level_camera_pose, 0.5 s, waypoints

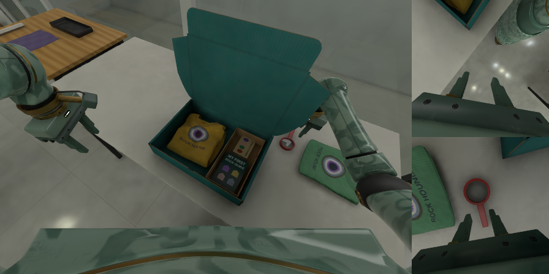R 362 525 364, 1 100 0, -85 1 53, 39. L -319 362 224, 0 100 0, -10 0 -100, 50. Base. Head 0 57. Camera 565, 0 84 54, 100 0 0
R590631341501600500415501553039 L420590306500600500490500400050 B500500500 E500500

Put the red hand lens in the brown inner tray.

R589634341501600500415501553039 E500499
